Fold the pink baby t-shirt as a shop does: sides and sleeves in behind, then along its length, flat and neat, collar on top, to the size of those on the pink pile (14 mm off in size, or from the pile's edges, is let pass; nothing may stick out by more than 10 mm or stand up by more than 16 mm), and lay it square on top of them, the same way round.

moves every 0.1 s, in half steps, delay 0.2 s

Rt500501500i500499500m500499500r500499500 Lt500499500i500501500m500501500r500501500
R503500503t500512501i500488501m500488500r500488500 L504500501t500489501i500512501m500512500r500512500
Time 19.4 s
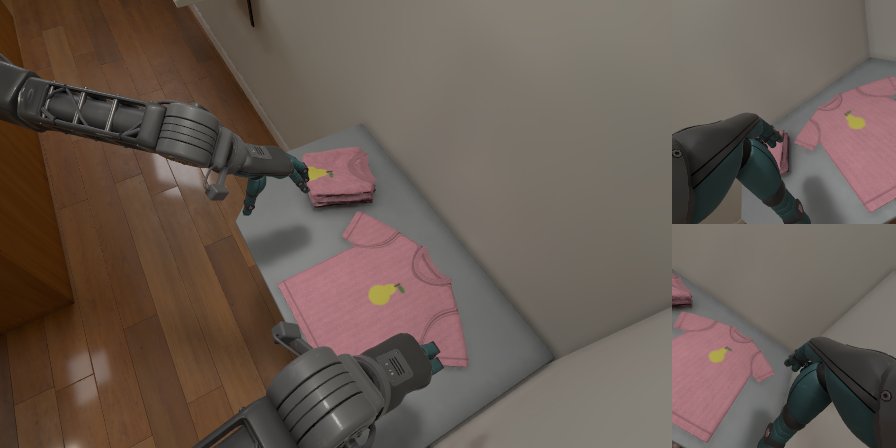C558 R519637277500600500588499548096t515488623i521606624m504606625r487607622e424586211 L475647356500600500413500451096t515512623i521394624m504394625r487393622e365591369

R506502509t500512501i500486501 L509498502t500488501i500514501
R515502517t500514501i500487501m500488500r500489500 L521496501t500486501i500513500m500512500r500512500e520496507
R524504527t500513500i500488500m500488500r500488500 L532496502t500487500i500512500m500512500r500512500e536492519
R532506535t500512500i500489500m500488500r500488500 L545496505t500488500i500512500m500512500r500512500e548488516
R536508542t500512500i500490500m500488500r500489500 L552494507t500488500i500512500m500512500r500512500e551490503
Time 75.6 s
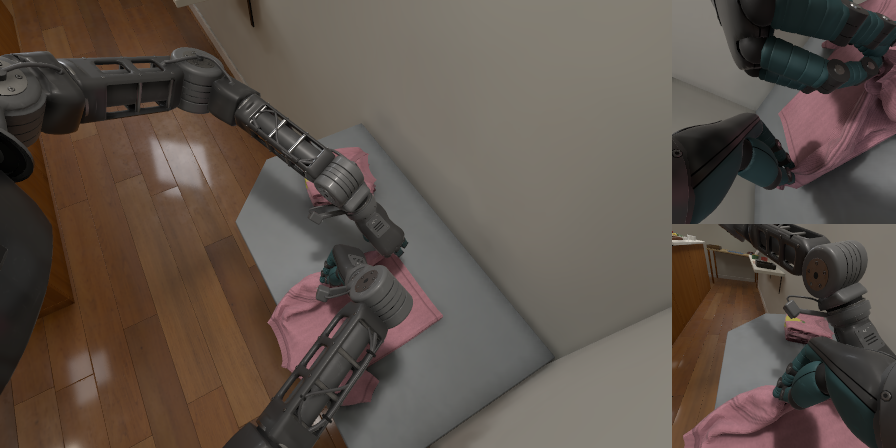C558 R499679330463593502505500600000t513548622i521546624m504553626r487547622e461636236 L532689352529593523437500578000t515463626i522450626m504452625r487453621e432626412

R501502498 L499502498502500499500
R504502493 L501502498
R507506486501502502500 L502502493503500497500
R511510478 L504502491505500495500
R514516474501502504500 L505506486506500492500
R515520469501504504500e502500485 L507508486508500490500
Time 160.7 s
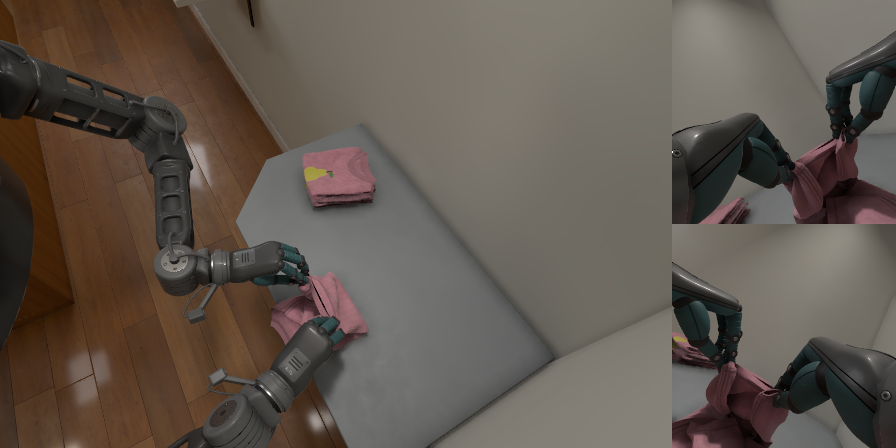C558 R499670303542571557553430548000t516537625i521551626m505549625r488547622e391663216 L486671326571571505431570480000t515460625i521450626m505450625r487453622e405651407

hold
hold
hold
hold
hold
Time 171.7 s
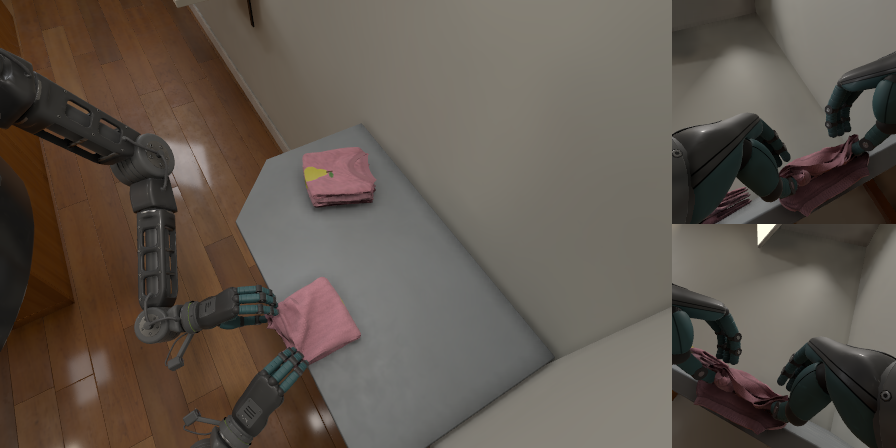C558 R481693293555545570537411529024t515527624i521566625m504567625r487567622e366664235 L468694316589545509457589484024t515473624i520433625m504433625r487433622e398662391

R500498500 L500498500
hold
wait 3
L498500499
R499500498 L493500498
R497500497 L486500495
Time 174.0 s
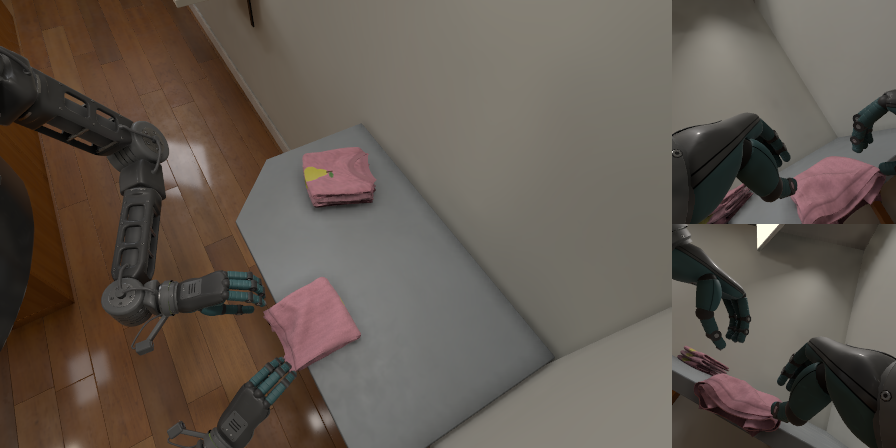C558 R476691288555545570537411529024t515527624i521566625m504567625r487567622e360661233 L463680317575566505436574482024t515473624i520433625m504434625r487433622e393661400

R499498498 L512490507499500504500
R498498499 L507494504
L504498501501500502500
hold
hold
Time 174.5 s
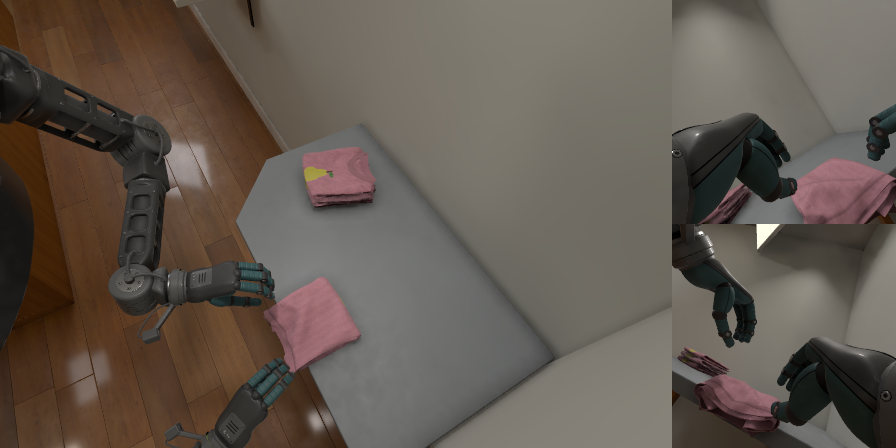C558 R475690287555545570537411529024t515527624i521566625m504567625r487567622e360661233 L467676319571570504432571481024t515473624i520433625m504434625r487433622e395660402

hold
Rt500493500i500507500m500506500r500506500 L498502499499500498500t500506500i501494500m500494500r500494500
Rt500481500i500519500m500518500r500515500 L497504497499500496500t500518500i501482500m500482500r500485500
R498500501502500501500t500473500i500527500m500525500r500523501 L494508493500498494500t500527500i500473500m500475500r500477501e502502493
R497502503m500520500 L489512490501498489500m500480500e503504487
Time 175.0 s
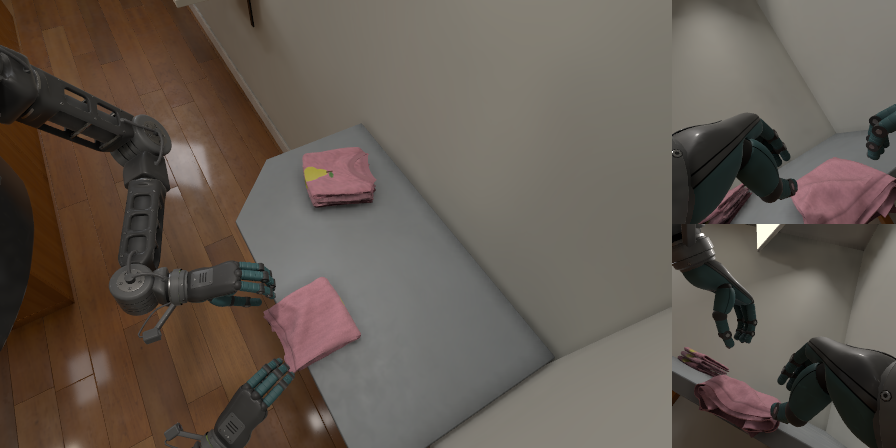C558 R475690287555545570537411529031t515524624i521570625m504570625r487571622e360661233 L467677319571570504432571481031t515476624i521430626m504430625r487430622e395660402

R495502503502502499500m500511500r500513499 L487518489500498485500m500489500r500487499
R495502505504502499500 L484524488500496484500
R495504505 L484528486501496481500
R495504505504500499500 L485528483503498479500
R495504505504502499500e500502506 L488530485503498481500
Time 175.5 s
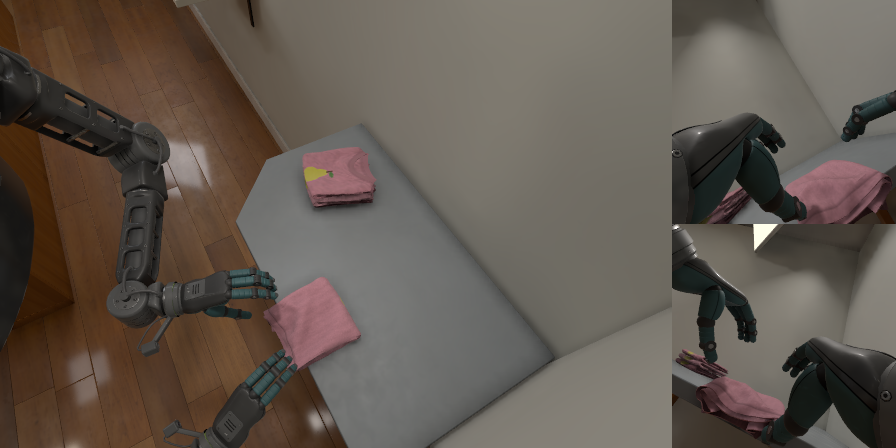C558 R474691288555543571537411526080t515499624i521594625m504594626r487594622e359661234 L464681316579561506441578480080t515501624i521406626m504406626r487406622e394661399

R496506507506502498500 L488532487502498483500
R495508505505500497500 L489530489502498483500
R497510505503500497500 L492530492502498483500
R499510502503500497500 L496530493502498485500
R499510502503500497500 L497532495501498487500
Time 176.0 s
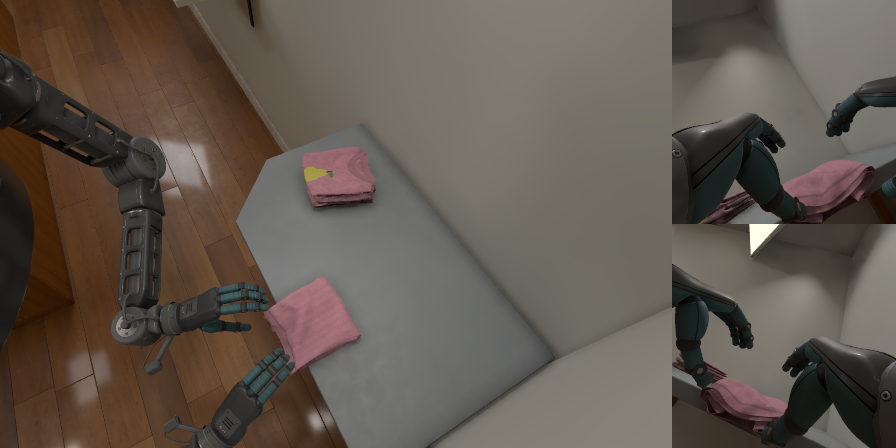C558 R473692290557539572535409522080t515499624i521594625m504594626r487595621e359661237 L461688313588546509456588481080t515501624i521406626m504406626r487405621e392665392

R499510502505500497500 L497530497501498487500e483510474
R499514502505502497500 L498532499503498489500e479512475
R501520502505502495500 L500534500504500491500
R504528501504500493500 L502536501504500491500
R509532504504500493500 L507534504504500493500
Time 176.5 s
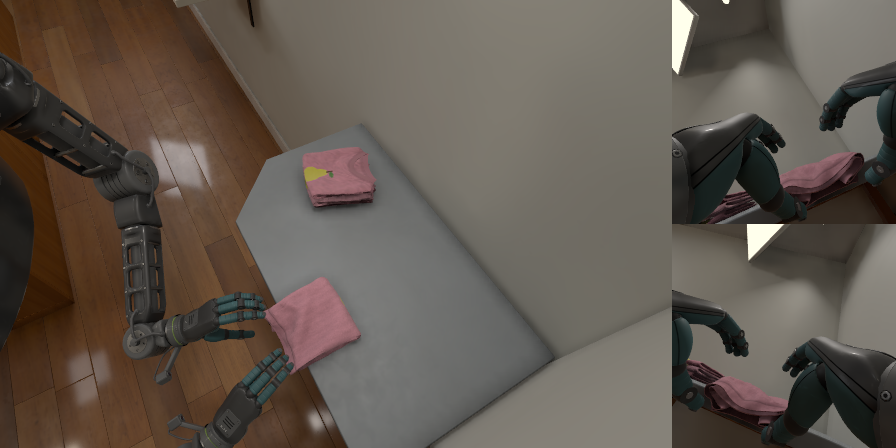C558 R473695291558535573533407518080t515499624i521594625m504594626r487595621e360663240 L461696312593535511468593482080t515501624i521406626m504406626r487405621e389667385

R512534505504500493500 L510530506505500495500
R510526508 L512522507
R513514509 L515512509
R517504510 L519504509500500500500
R522500511 L520502513
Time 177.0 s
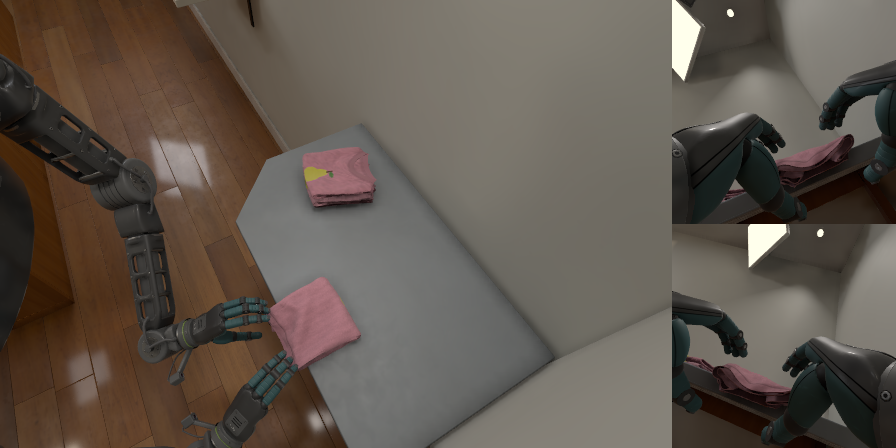C558 R475702292560529574527405515080t515499624i521594625m504594626r487595621e366667245 L463703313595529512473595485080t515501624i521406626m504406626r487405621e389668380

R522500513e520506499 L522500513
R522502511 L522500513
R521500509 L522500511
R519500509 L519500509
R515500510 L515500509
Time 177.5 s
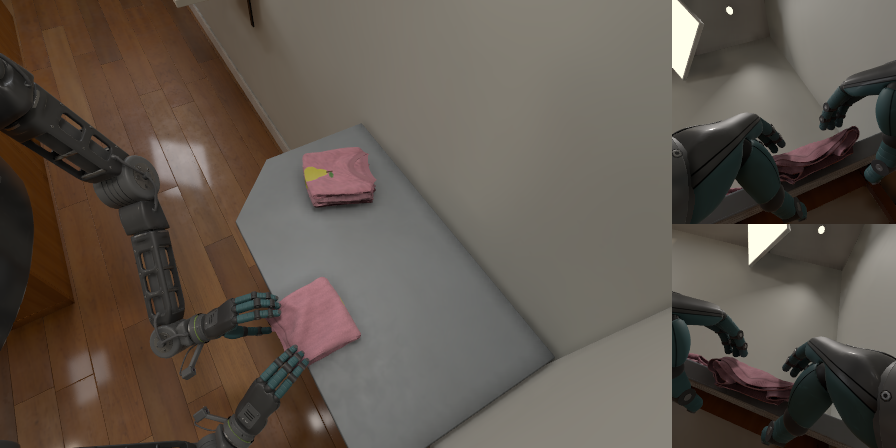C558 R481703295560529574527405515080t515499624i521594625m504594626r487595621e371668246 L469704316595529512473595485080t515501624i521406626m504406626r487405621e390667380

R510500508 L512500507
R507500504 L510500506
R507500504
L502500501
hold
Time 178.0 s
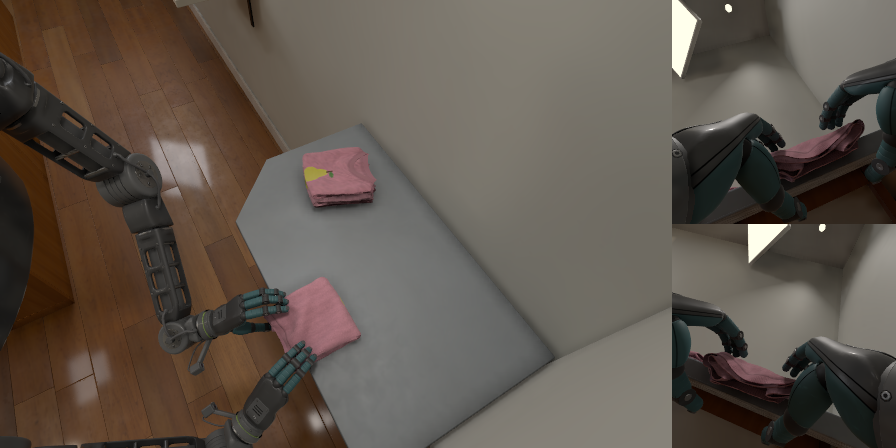C558 R484703297560529574528405515080t515499624i521594625m504594626r487595621e374669247 L472704318595529512473595485080t515501624i521406626m504406626r487405621e392666381

hold
hold
Rt500506500i500494500m500495500r500494500 Lt500494500i500504500m500505500r500506500
R502498501 L502498501
Rt500506500i500495500m500495500r500494500 Lt500494500i500504500m500505500r500506500
R502498501t500506500i500494500m500495500r500495500 L504496501t500494500i500504500m500505500r500505500
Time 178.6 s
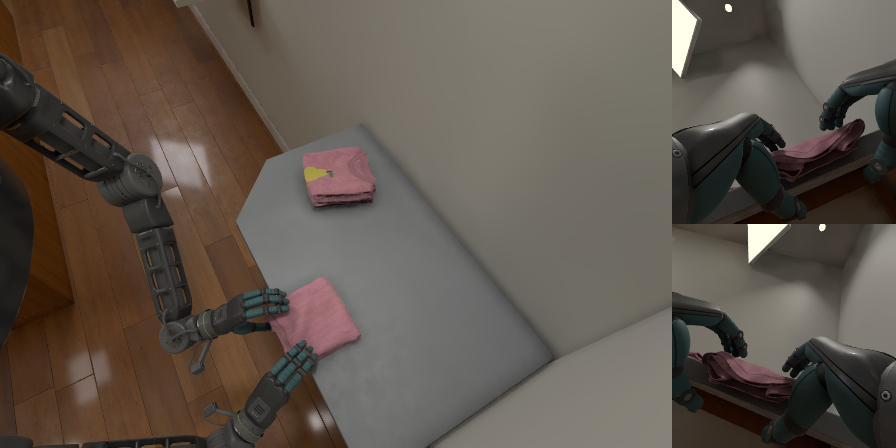C558 R484703297560529574528405515074t515502624i521591625m504591626r487592621e374670247 L472704318595529512473595485075t515498624i521408626m504409626r487409621e392666381

R502498501t500506500m500495500r500495500 L502496501t500494500i500504500m500505500r500505500
R502496501t500505500i500495500m500495500r500495500 L502496501t500495500i500504500m500505500r500505500
R502496501t500505500i500495500m500495500r500495500 Lt500495500i500504500m500505500r500505500
R500496500t500505500i500495500m500495500r500495500 L500496500t500495500i500505500m500505500r500505500
R500496500t500504500i500495500m500495500r500495500 L500496500t500496500i500505500m500505500r500505500
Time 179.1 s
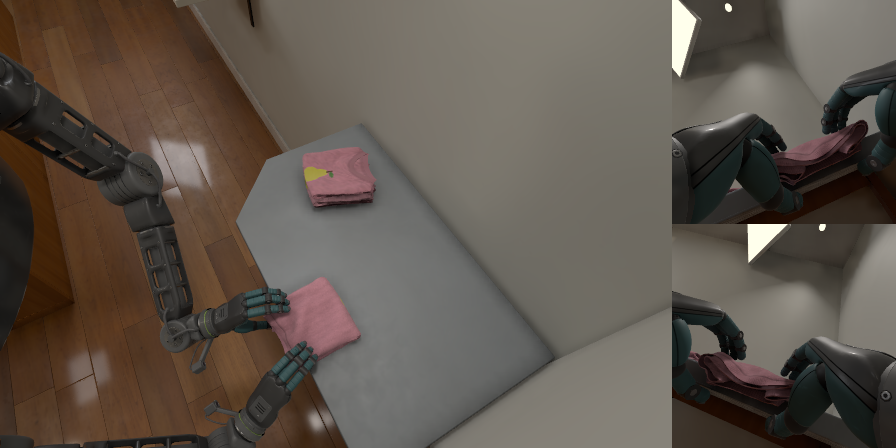C558 R485702297560529574528405515058t515510624i521583625m504584626r487583621e375670247 L473703319595529512473595485060t515490624i521414625m504416626r487417621e392666382

R500496500t500504500i500495500m500495500r500495500 L500496500t500496500i500505500m500505500r500505500
R500496500t500504500i500495500m500494500r500495500 L500496500t500496500i500505500m500506500r500505500
R498496499t500504500i500495500m500494500r500495500 L498496501i500505500m500506500r500505500
R498496499t500504500i500495500m500494500r500495500 L498496501t500496500i500505500m500506500r500505500
R498496499t500504500i500495500m500494500r500495500 L498496499t500496500i500505500m500506500r500505500
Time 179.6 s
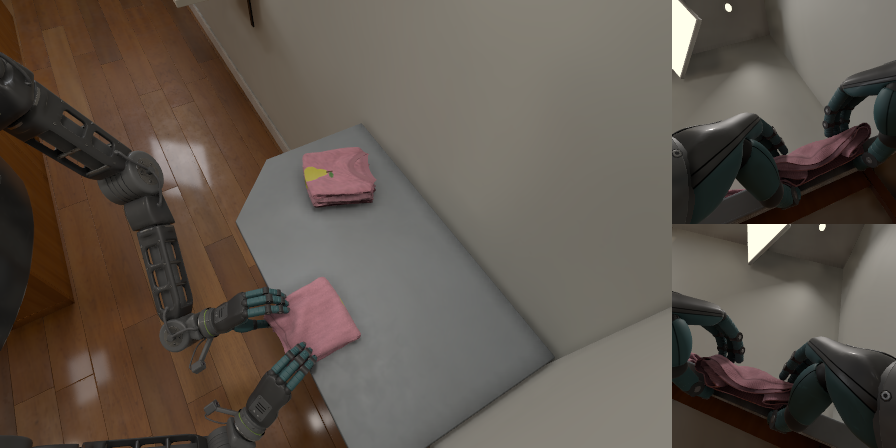C558 R485701297560529574528405515044t515517624i521575625m504575626r487576621e374670247 L473702319595529512473595485045t515483624i521422625m504425626r487425621e392666383

R500494500t500504500i500495500m500494500r500495500 L499496498t500496500i500505500m500506500r500505500
R499494498t500504500i500495500m500494500r500495500 L499496498t500496500i500505500m500506500r500505500
R498496499t500504500i500495500m500494500r500495500 L498496501t500496500i500505500m500506499r500505500
R498498499t500504500i500495500m500494499r500495500 L498496501t500496500i500505500m500506499r500505500
R498496501t500504500i500495500m500494499r500495500 L498496501t500496500i500506500m500506500r500505500
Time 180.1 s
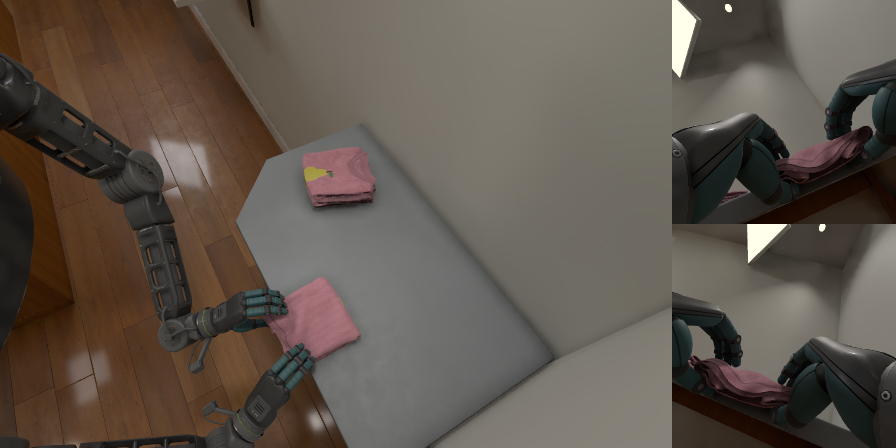C558 R485700297560529574527405515029t515522624i521567625m504566626r487568621e373669247 L473701318595529512473595485031t515478624i521429626m504434626r487432621e392666383

R500496500t500504500i500495500m500494500r500495500 L499494498t500496500i500506500r500505500
R500496500t500505500i500495500r500495500 L499494498t500495500i500506500m500505500r500505500
R500496500t500505500i500495500m500495500r500495500 L499496498t500495500i501506500m500506500r500505500
R498496499t500505500i500495500m500494500r500495500 L498496501t500495500i501506500m500506500r500505500
R498496499t500505500i500495500r500495500 L500496500t500495500i500506500m500506500r500505500
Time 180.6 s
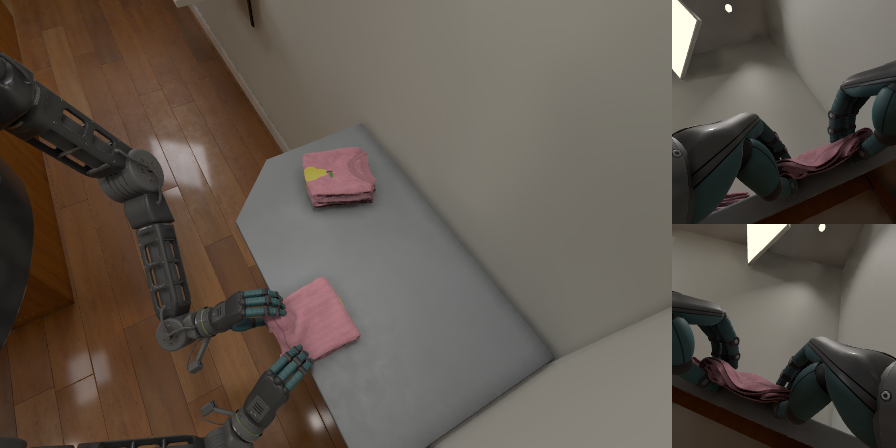C558 R484699297560529574528405515015t515529624i521560625m504558626r487560622e373669247 L472699318595529512473595485017t515472624i521438626m504442626r487440622e392666384

R500496500t500505500i500494500m500494500r500495500 L500496500t499495500i500506500m500506500r500505500
R500496500t500505500i500494500m500494500r500495500 L500496500t499494500i500506500m500506500r500505500
R500494500t500506500i500493499m500493499r500494500 L500494500t500493500i500507500m500506499r500505500
Rt500508499i500493498r500494500 Lt500491499i500507498r500505500
R500496500t500511497i499493497m501494497r500495500 L500496500t500490499r500504500
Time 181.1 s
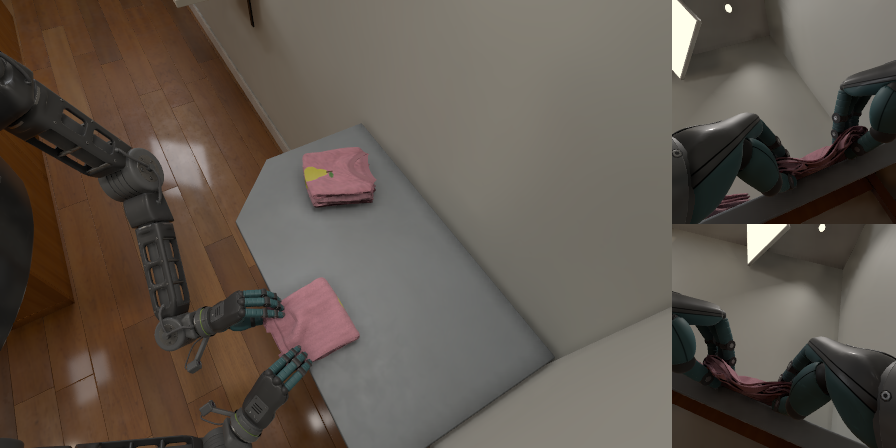C558 R484698297560529574528405515005t515532625i521553626m504551627r487553622e372669247 L472698318595529512472595485006t515469625i521447626m504449627r487448622e392666384

R500496500t502524492i498486495m501491495 Lt500488497i499506498m500506497
R500496500t503534485i498480491m502487493 L500498500t501479494i498509497m500508496
Rt504536484i498478490 L500498500t502477493i498510496m501508496
R500498500 Lt502478493
L500498500i500512495
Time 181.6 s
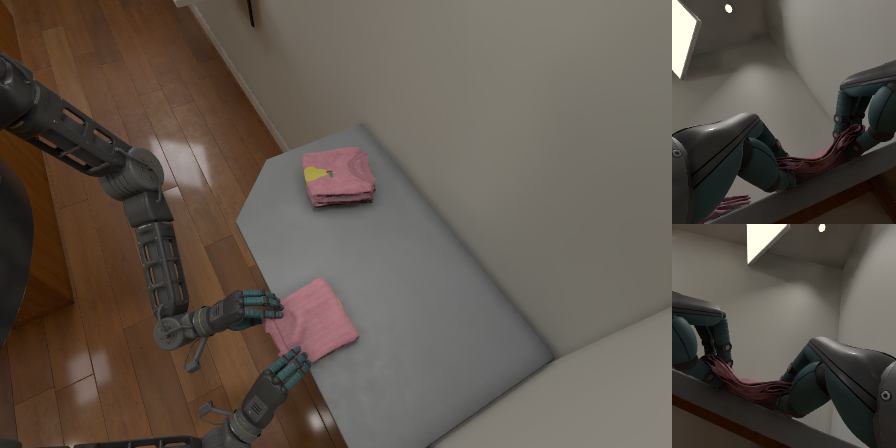C558 R484697297560529574528405515002t514534625i520552626m501550627r487547622e371669246 L472697318595529512472595485002t514467626i521449626m503450627r487453622e392666385

hold
Lt502478492i499513495m500509495
Lt502477492
hold
L500500500t502476491i499513494
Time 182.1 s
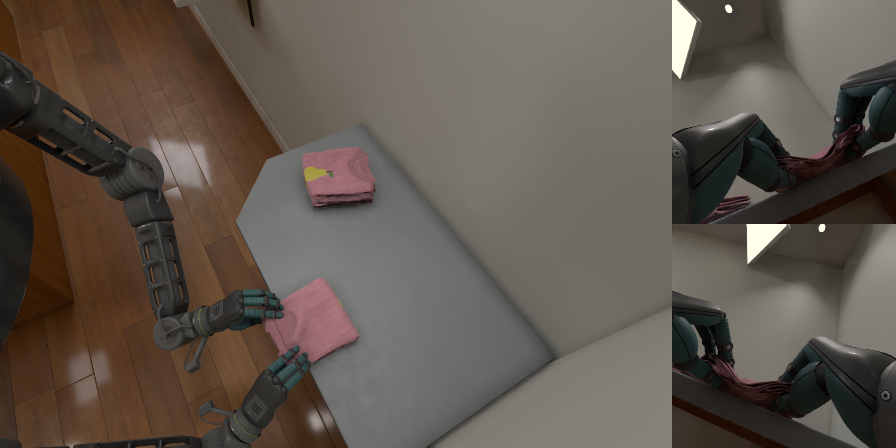C558 R484696297560529574528405515002t515534625i522551626m501550627r487547622e371668246 L472697318595529512473595485002t515466626i522449626m504449627r487453622e392666385

Lt502475491i499514494
Lm501510495
Lt502474491
Li498515494
Lt503473490
Li499516493
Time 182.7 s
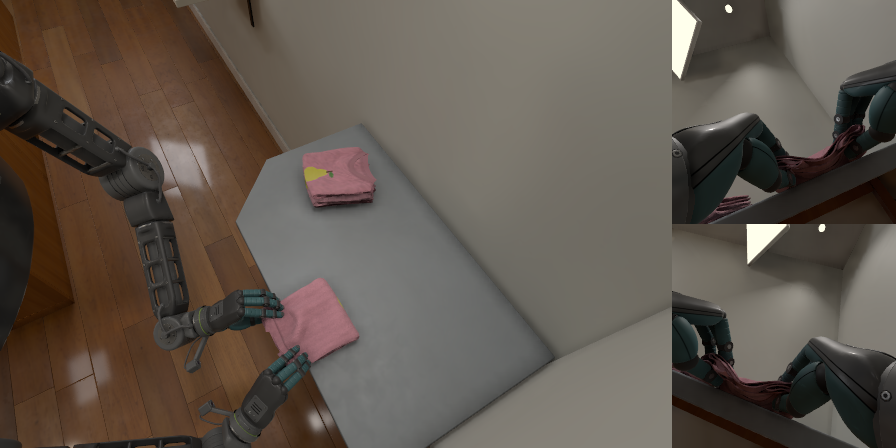C558 R484696297560529574528405515002t515534625i522551626m501550627r487547622e371668246 L472697318595529512473595485002t515466626i521449626m505449627r487453622e392666385

Lt503472489i501516493
Lm500511494
Lt503471489i499517493
Lt504471488
Lt504470488i501518492
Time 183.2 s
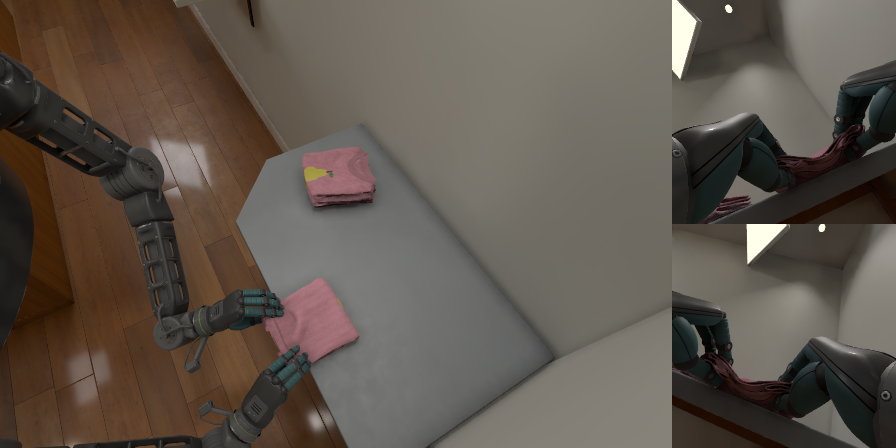C558 R484696297560529574528405515002t515534625i522551626m501550627r487547622e371668246 L472697318595529512473595485002t514466626i518449626m504449627r487453622e392666385

hold
Lt504469487i500518492
Lt504468487m501512494
hold
Lt503467486i497519491
hold
Lt504466485i497520491m502512493
Lm502513493
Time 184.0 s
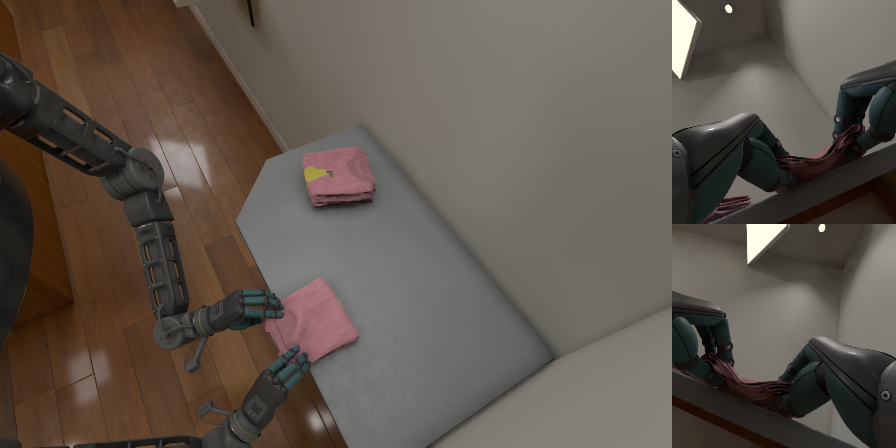C558 R484696297560529574528405515002t515534625i522551626m501550627r487547622e371668246 L472697318595529512473595485001t515466626i522449626m503449627r487453622e392666385

Lt503465485
Lt503464484i498520491
hold
Lt504463483i498521490m499513492
hold
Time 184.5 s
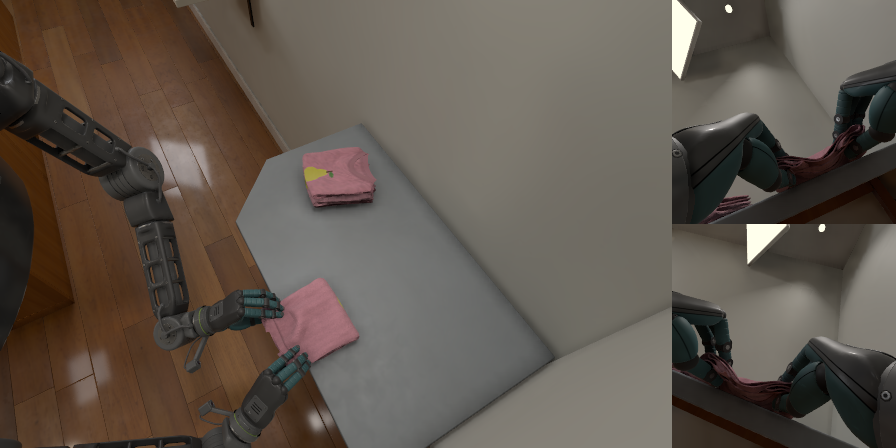C558 R484696297560529574528405515002t515534625i522551626m501550627r487547622e371668246 L472697318595529512473595485001t515466626i521450626m506449627r487453622e392666385

hold
R500496500 L500496500m503512493
R500492500e497500490 L500494500
R500488500 L502488501498500501500
R502484499499500502500 L502482501
